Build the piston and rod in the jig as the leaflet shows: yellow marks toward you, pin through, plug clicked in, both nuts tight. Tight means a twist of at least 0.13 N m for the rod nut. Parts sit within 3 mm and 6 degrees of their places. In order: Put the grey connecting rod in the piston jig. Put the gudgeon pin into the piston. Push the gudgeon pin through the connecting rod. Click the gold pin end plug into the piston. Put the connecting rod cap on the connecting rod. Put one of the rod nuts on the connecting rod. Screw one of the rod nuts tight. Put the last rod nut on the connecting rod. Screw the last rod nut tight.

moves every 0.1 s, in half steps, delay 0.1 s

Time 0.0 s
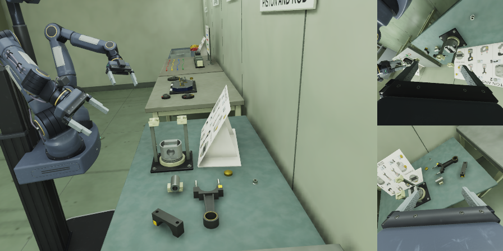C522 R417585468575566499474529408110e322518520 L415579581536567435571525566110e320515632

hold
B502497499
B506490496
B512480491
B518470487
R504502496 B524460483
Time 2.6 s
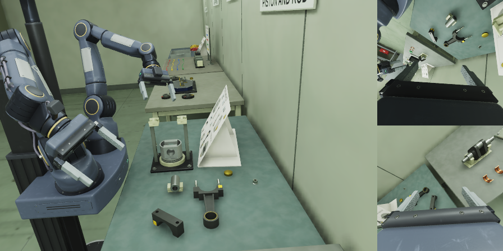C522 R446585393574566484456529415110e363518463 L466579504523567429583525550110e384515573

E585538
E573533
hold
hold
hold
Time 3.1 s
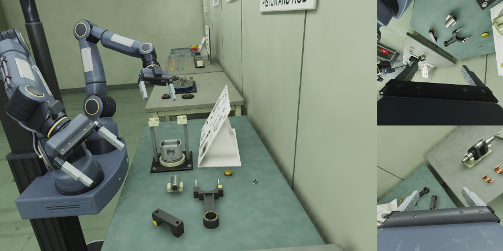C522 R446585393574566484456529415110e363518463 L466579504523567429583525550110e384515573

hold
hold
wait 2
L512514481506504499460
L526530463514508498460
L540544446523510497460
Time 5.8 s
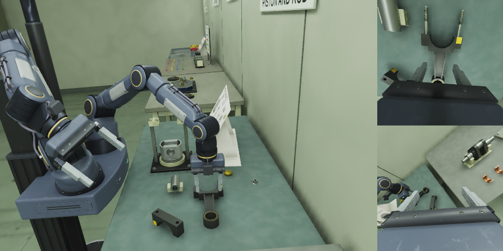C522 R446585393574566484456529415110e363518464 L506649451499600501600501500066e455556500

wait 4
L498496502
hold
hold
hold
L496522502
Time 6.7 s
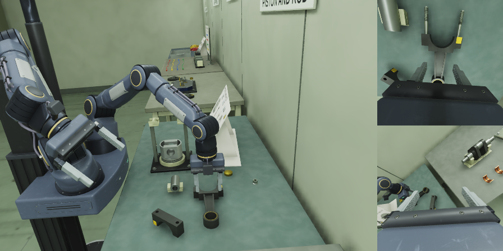C522 R446585393574566484456529415110e363518463 L506648451500600500600500501066e455556500

L496546504
L498558504
L500554502498500498500
L498544502
L498530502
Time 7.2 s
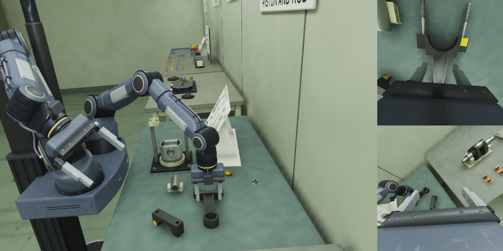C522 R446585393574566484456529415110e363518463 L506659451500600500600500501066e457561498

L500514502
hold
hold
hold
L498498500500500500460
L498498500500500500460
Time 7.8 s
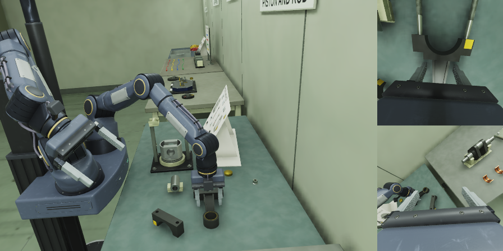C522 R446585393574566484456529415110e363518463 L506664451500600500600500501066e457563498

L498498502500500500460
hold
L498498502500500500460
L498498502500500500460
L498498502500500500464
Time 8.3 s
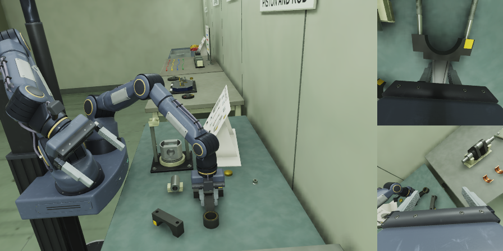C522 R446585393574566484456529415110e363518463 L506664451500600500600500501036e457564498

hold
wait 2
L498470502
L498440502498502500500
L502414496492512497500e495450530
L500404498488524497500
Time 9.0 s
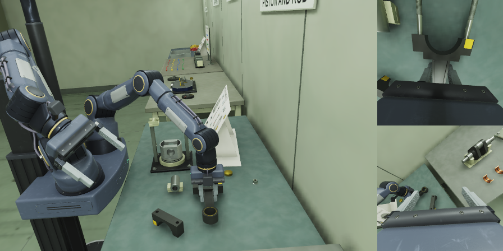C522 R446585393574566484456529415110e363518464 L505657451500600499600500499036e457561499

L498408500484530498500
L494414503484534496500
L487424511484534496500
L480428518483532494500
L475432527483532494500
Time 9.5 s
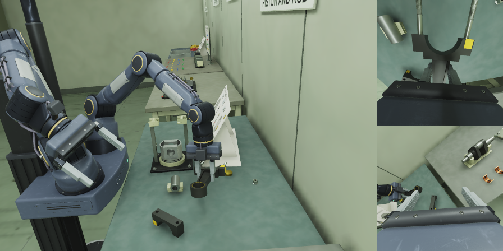C522 R446585393574566484456529415110e363518463 L504637452501599484595495469036e455546512

L470438535485532492500
L465442538483532490500
L463446540483532490500
L461448542485532490500
L460450546483532488500
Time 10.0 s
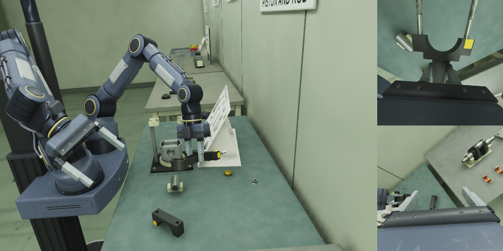C522 R446585393574566484456529415110e363518463 L495623461501595468580480444036e450533532

L459452546483530488500
L460454546483530486500e470482585
L461456544483530486500
L458456548484530484500
L459456546484528484500
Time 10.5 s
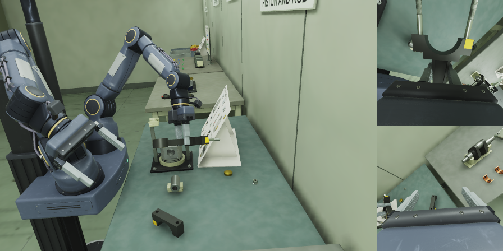C522 R446585393574566484456529415110e363518463 L485613473502589454557461428036e442527554

L458458548484530482500
L459458546482528480500
L459460546482528480500
L458460546484526480500
L458460548484526480500
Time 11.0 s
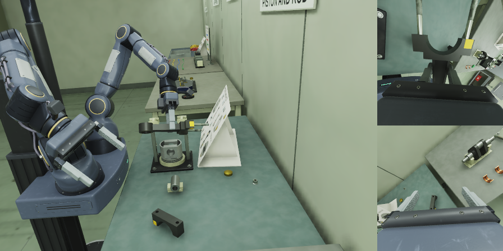C522 R446585393574566484456529415110e363518463 L474603485502580440528442424036e428523573

L458460548482526478500
L460462550482526478500
L460464550482524478500e421490521
L462462552483524476500e413482502
L462464554483522474500e407472467
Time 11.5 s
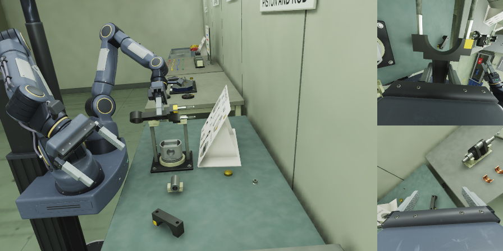C522 R446585393574566484456529415110e363518463 L464594499502569428496428431036e408521583

L464466552483522476500e416460426
L466468554481522474500e434456392
L470468553481520474500e459468399
L471468557481518472500e476482427
L475472560481518472500e492492465
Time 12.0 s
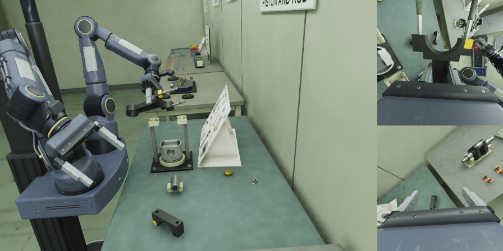C522 R446585393574566484456529415110e363518463 L455588513502558418464424445036e388511564

L479476564481518472500e502500496
L484480569481516472500e512506521
L492488568479516469500e519512548
L502498569480516467500
L513508564481514470500
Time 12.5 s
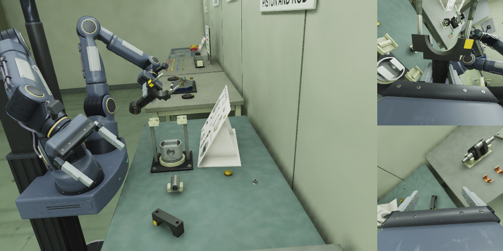C522 R446585393574566484456529415110e363518463 L451585530503544410436432465036e389511563

L521514561481512470500
L530522556480512467500
L535526548480510467500
L538532541482510468500e530574604
L537534532484508468500
